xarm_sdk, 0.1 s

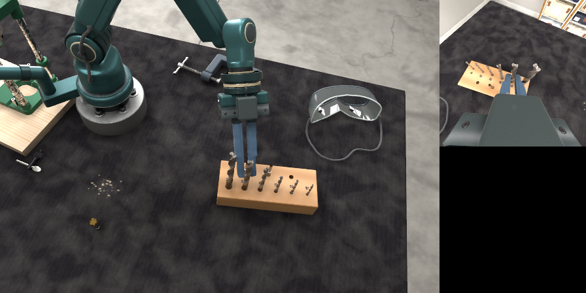R 318 151 95, 64 -24 -73, -36 -93 0, 9. Camera 546 -55 644, -45 29 -84, 49 87 4
arm.set_servo_cartesian([318.0, 151.0, 94.6, -179.7, -42.9, -21.4])
arm.set_gripper_position(93)

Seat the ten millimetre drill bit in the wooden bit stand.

arm.set_servo_cartesian([317.8, 150.7, 91.1, -179.7, -42.8, -21.4])
arm.set_gripper_position(3)
